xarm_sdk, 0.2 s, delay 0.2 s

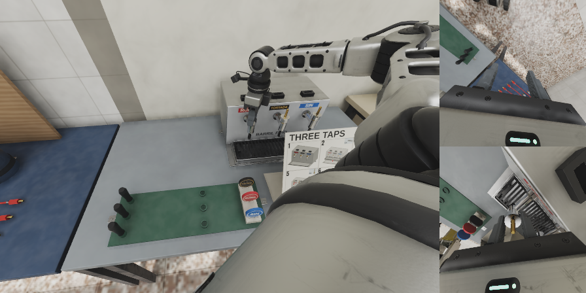R 398 -477 944, 0 0 -100, 41 -91 0, 32. L 320 330 1159, 1 0 -100, 0 100 0, 61. Base. Head -42 47. Camera 99 -53 1341, 51 -45 -73, -66 -75 0
right.set_servo_cartesian([398.1, -477.4, 944.0, -179.9, -0.1, 24.0])
right.set_gripper_position(244)
left.set_servo_cartesian([319.8, 329.7, 1159.0, -179.9, 0.4, 179.8])
left.set_gripper_position(471)
base.move(0.0, 0.0, 0.0)
head.move(-41.6, 47.1)

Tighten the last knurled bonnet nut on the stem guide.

right.set_servo_cartesian([398.1, -477.4, 943.0, -179.9, -0.1, 23.1])
right.set_gripper_position(321)
left.set_servo_cartesian([320.1, 329.5, 1158.8, -179.9, 0.3, 179.8])
head.move(-41.4, 47.1)
